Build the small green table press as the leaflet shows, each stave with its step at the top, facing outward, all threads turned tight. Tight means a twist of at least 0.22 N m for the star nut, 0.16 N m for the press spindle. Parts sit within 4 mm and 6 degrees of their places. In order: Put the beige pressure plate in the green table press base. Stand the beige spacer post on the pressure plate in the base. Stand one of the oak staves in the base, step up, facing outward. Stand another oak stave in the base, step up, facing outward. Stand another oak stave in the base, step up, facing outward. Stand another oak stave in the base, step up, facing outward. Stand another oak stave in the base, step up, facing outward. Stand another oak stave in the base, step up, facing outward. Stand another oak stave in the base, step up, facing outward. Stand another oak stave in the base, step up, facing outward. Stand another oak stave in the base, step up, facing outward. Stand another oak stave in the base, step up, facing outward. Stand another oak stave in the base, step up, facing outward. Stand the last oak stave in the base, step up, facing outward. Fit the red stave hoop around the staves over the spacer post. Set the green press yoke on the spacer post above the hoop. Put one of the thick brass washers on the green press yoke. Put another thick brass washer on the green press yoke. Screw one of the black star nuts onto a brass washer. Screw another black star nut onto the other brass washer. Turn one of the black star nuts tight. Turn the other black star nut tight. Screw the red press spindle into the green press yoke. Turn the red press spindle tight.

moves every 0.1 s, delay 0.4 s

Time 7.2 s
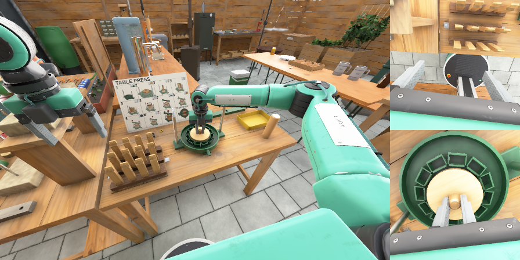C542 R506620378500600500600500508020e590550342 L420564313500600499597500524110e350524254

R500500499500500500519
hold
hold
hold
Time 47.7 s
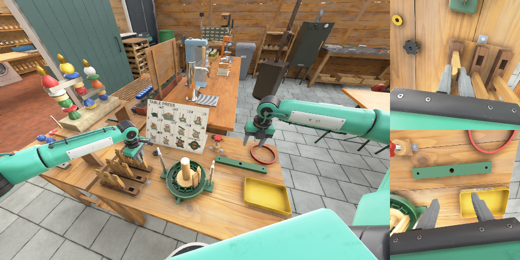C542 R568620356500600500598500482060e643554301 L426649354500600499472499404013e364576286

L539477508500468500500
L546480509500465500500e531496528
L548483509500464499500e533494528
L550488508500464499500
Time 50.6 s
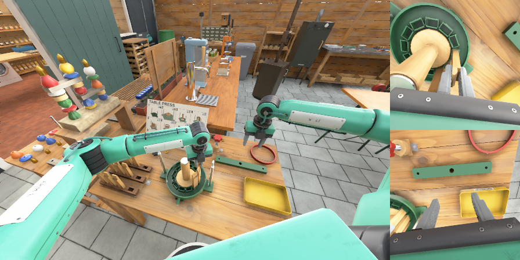C542 R568620356500600500598500482060e642554301 L503642341500600500597500523013e413585313

hold
L499500499500500500514
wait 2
L500499498
L500499498
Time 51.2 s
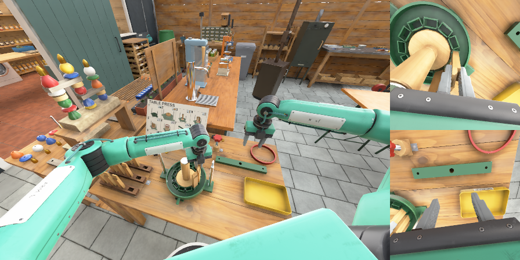C542 R568620356500600500598500482060e642554301 L503644341501600500597499523013e413586312

hold
hold
L499487499
L499473499500501500500
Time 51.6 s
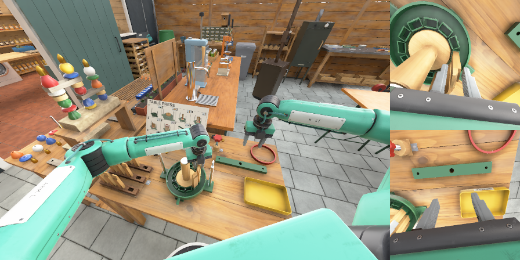C542 R568620356500600500598500482060e642554301 L503644341501600500597499523027e414586312

L497461498500506500500e497477505
L493457497500514501500
L482459495500521500500
L469467492500526500500
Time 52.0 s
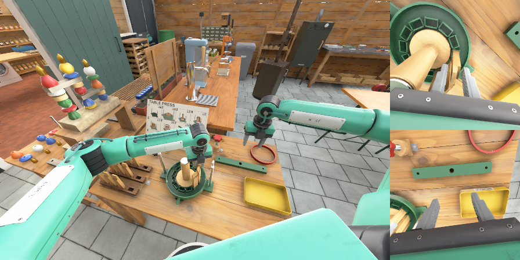C542 R568620356500600500598500482060e642554301 L503641341501600500597499523027e413586312

L457478490500528500500
L451488489500529501500
L449498489500530501500
L449503490500530500500e455497477
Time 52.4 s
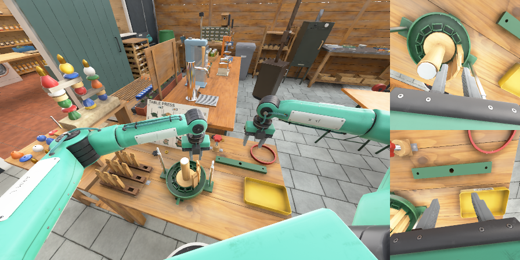C542 R568620356500600500598500482060e642554301 L497624340501600500600499500027e409576314

L449507491500530500500e455497474
L448509492500530501500
L449511492500530501500
L449512493500529501500
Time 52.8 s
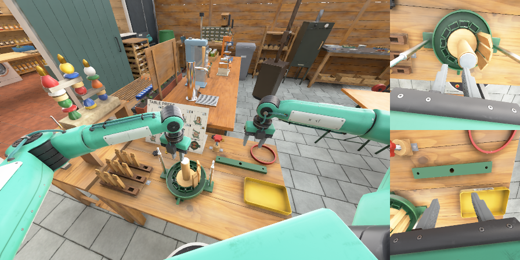C542 R568620356500600500598500482060e642554301 L477620336500600500590500457027e391572307

L449513494500529501500
L449513495500530501503
L449512494500530501500
L450511493500530500500e473497465
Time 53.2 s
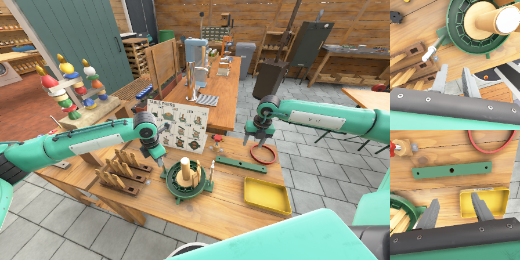C542 R568620356500600500598500482060e642554301 L455625333500600500563500422027e373572295

L450511492500530500500e474494464
L450511492500530500500
L453511491501528501500
L457510490501525501500
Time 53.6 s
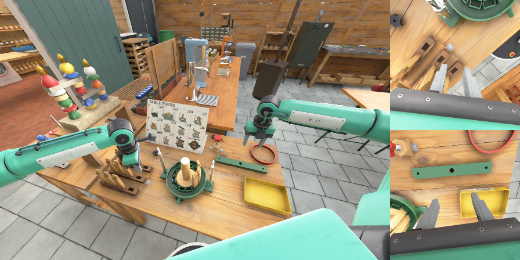C542 R568620356500600500598500482060e643554301 L434630331500600500524500403030e358572280

L468508491500516500500
L479506494500506500500
L490503497
L497500499
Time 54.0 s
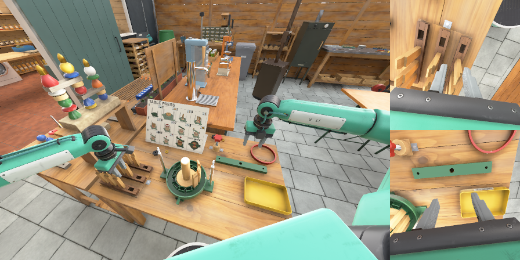C542 R568620356500600500598500482060e643554301 L413635327500600500481500402030e348570264

hold
hold
L499511500
L499523500
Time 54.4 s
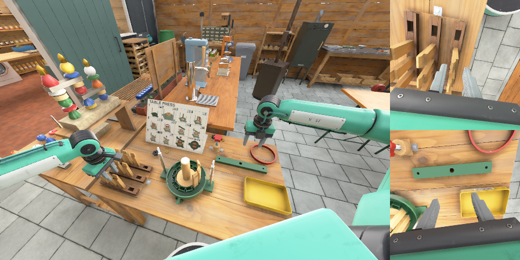C542 R568620356500600500598500482060e643554301 L405638326500600500472500404030e344570256

L499526500
L499521500e503506504
L500513500
L500505499
hold
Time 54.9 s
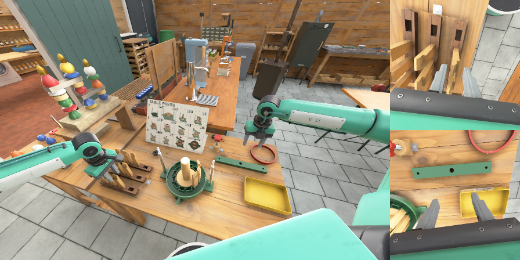C542 R568620356500600500598500482060e643554301 L405642326500600500472500404030e344572256

L500499499
L500499499500500500476
hold
hold
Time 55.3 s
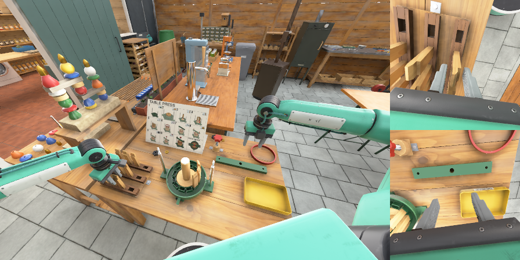C542 R568620356500600500598500482060e643554301 L405649326500600500472500404030e345574257

hold
hold
hold
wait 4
L500486500
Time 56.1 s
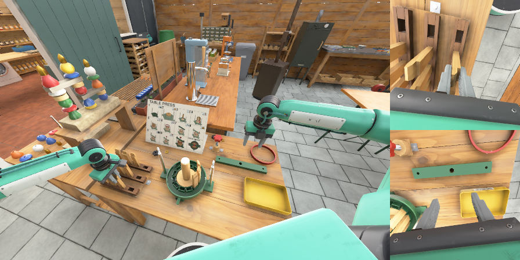C542 R568620356500600500598500482060e643554301 L405649326500600500472500404014e345574257

L501471500500498500500
L504458501501488500500
L509453504501476500500
L519456511500469500500e508485522
L530463519499466500500
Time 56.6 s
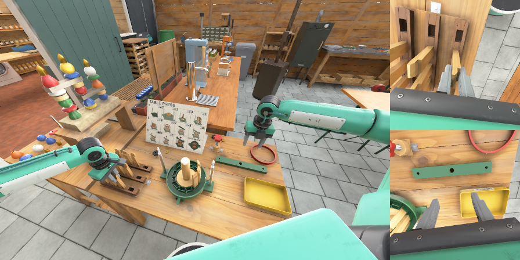C542 R568620356500600500598500482060e643554301 L405645326500600499472499404013e345574257

L537473525499466499500
L541482529500466499500
L543490531500465500500
L543495531500465500500
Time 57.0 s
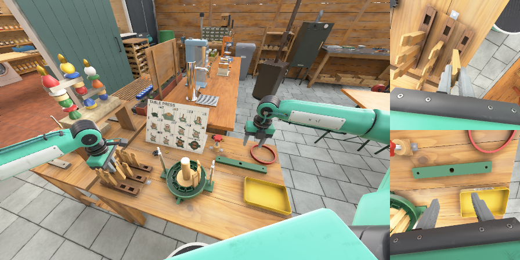C542 R568620356500600500598500482060e643554301 L411627330500600501508501400013e346568261

L544499531501466500500e537502542
L544501530501466499500e539503539
L546503527501465499500e539504535
L547506523501465499500e542507533
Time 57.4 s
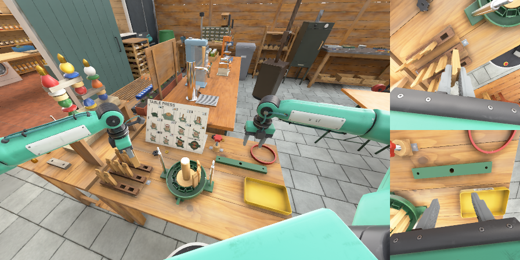C542 R568620356500600500598500482060e643554301 L429620343500600499556500417013e357566279

L550507515500466500500e540507528
L551508506500466500500e540507525
L551511497501465500500
L551513490501465499500
